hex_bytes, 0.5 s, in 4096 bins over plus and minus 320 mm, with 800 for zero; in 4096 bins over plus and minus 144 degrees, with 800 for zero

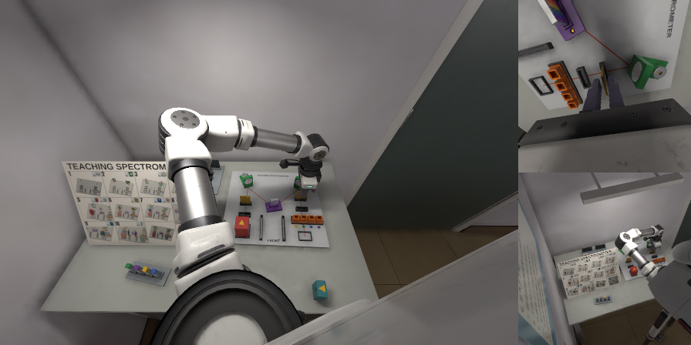R 167 582 425, 1 100 1, 4 -1 100, 14. Base. Head -20 48. Camera 655, 0 74 67, 100 0 0

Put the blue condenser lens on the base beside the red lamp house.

800801773800800800DF4800800800800800
